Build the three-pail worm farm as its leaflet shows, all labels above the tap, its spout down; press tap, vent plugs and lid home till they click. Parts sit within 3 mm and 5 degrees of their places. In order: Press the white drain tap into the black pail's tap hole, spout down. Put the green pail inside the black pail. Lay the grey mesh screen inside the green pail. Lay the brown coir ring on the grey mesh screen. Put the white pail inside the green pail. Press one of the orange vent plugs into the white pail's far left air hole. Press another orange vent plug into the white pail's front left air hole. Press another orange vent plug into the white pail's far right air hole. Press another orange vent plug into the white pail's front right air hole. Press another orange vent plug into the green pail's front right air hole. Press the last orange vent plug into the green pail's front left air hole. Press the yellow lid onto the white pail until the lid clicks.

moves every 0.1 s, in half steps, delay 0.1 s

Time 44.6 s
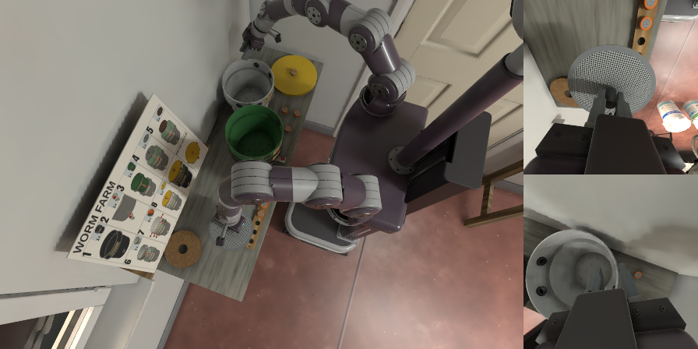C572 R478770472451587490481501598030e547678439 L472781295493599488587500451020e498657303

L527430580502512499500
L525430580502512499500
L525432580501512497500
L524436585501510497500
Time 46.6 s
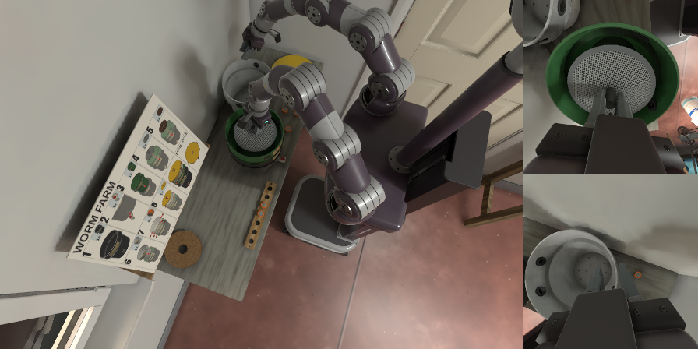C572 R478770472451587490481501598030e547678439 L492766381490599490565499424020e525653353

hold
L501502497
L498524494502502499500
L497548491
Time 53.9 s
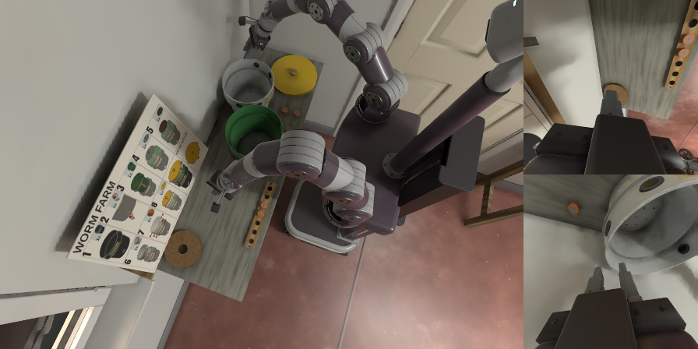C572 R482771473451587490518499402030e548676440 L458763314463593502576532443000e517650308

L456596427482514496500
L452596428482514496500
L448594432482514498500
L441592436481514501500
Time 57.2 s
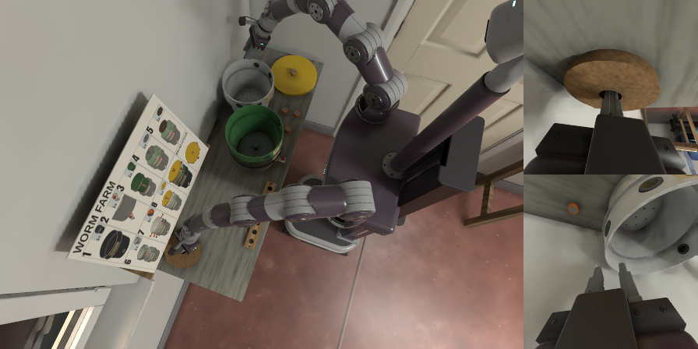C572 R482771473451587490518499402030e548676440 L417824272462587468565500424000e488724296

hold
hold
L504496501
hold
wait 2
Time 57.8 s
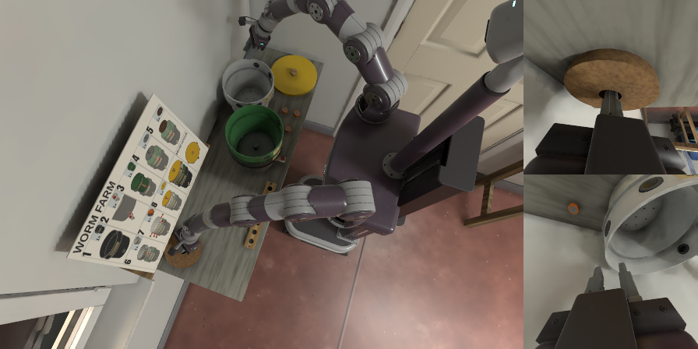C572 R482771473451587490518499402030e548676440 L417824272462587468565500424000e488724296

L503498501500500500530
L501498502
hold
L506498498
hold
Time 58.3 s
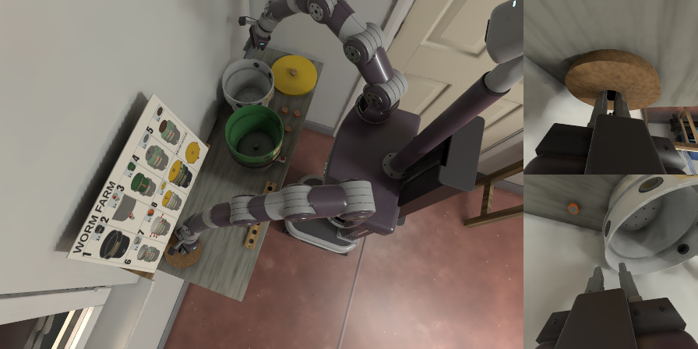C572 R482771473451587490518499402030e548676440 L416824273462586468565501424015e488724296

hold
hold
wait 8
L517458506499504498500
L534420517499506496500
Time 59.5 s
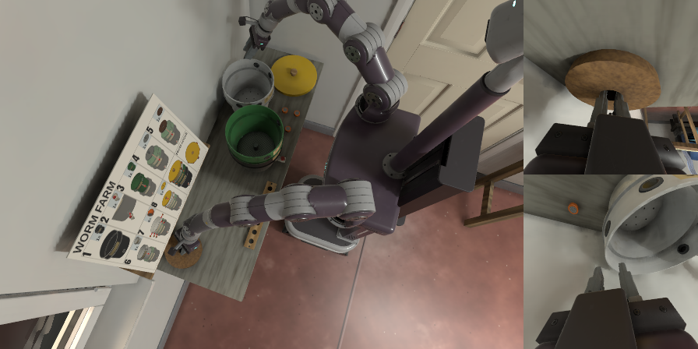C572 R482771473451587490518499402030e548676440 L417824272462586468565501424015e488724296

L555416529500510494500
L574428539501514491500
L581436541500516489500
L582438543500516489500
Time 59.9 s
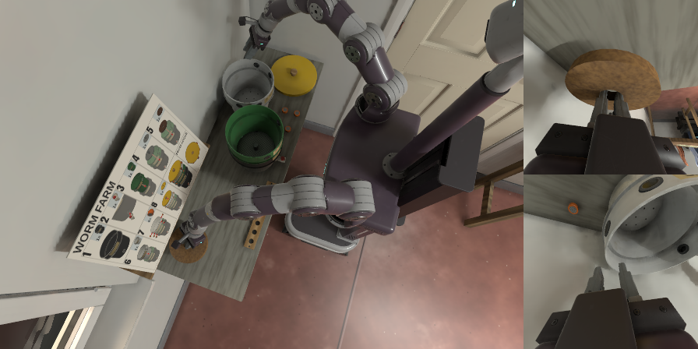C572 R482771473451587490518499402030e548676440 L429806280462588471558498418015e494696299

L581440541500516489500
L581440541500518489500
L582438543500518489500
L582438543500516489500
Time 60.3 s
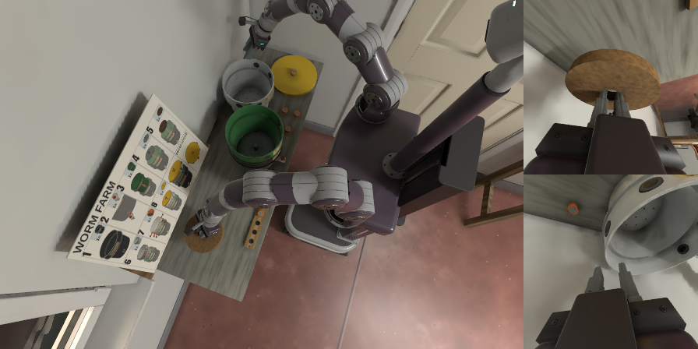C572 R482771473451587490518499402030e548676440 L446792289464590476546495411015e505678303

L581440543501516491500
L581440541503518490500
L581440541503518490500
L581440541501518491500
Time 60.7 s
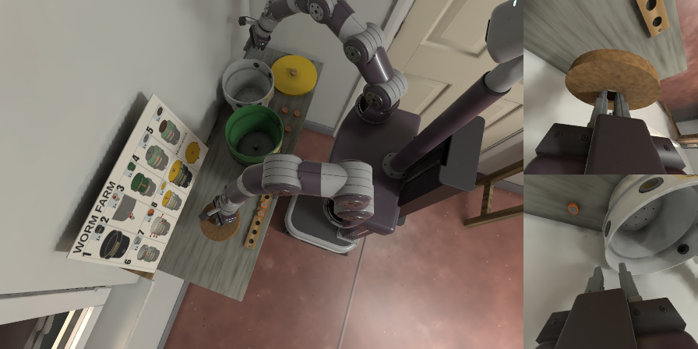C572 R482771473451587490518499402030e548676440 L463778299467592482533493406015e518662307

L581440541501516491500
L581440541501516491500
L579442542501518491500
L578444544503518490500
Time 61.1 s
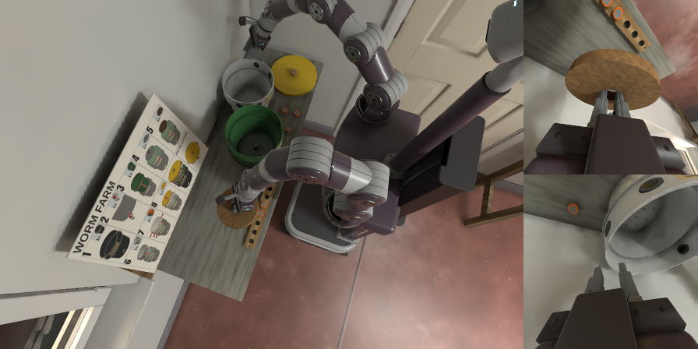C572 R482771473451587490518499402030e548676440 L478766307469594485522492403015e528650309

L576446551504520492500
L569448560504520492500
L551458577503522490500
L534470594503522490500e525486521
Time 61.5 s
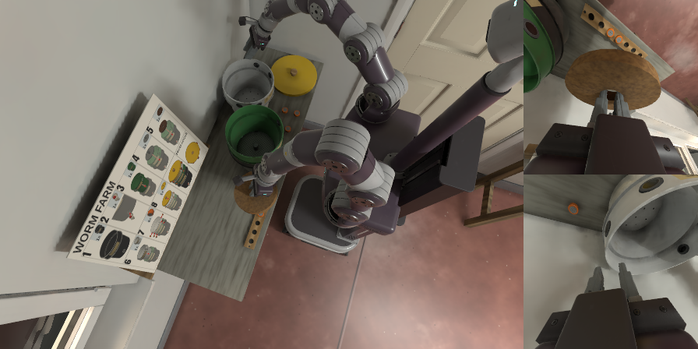C572 R482771473451587490518499402030e548676440 L493753319471595491507493401015e542637311

L514484603504522492500
L498494607504522494500
L488498609504520494500
L486500607506518494500
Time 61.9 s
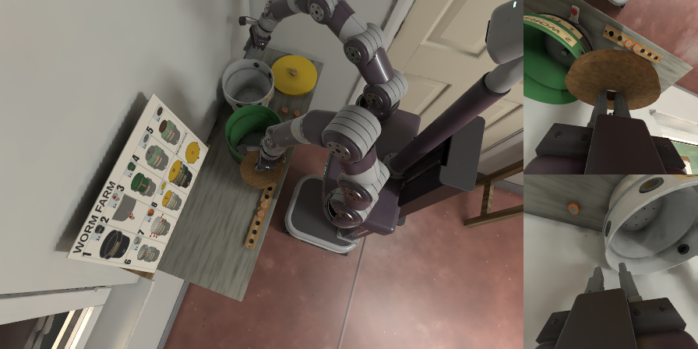C572 R482771473451587490518499402030e548676440 L496749341475597496491494401015e544637318

L484500608507520495500
L481500607506520498500
L483502606506518498500
L484508602506518498500
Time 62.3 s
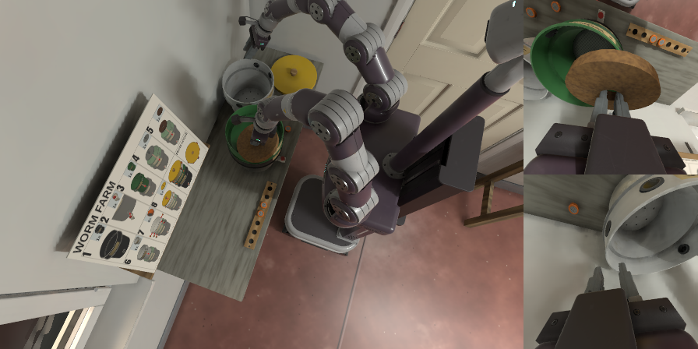C572 R482771473451587490518499402030e548676440 L492749365478597502477497403015e538642329

L488534572506514498500
L494560536504508499500
L498572513
L501572502
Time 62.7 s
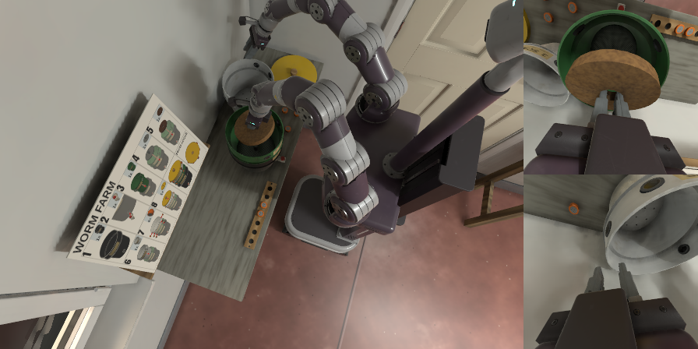C572 R482771473451587490518499402030e548676440 L489759381480598506467499406015e531652342

L501544497
hold
hold
hold
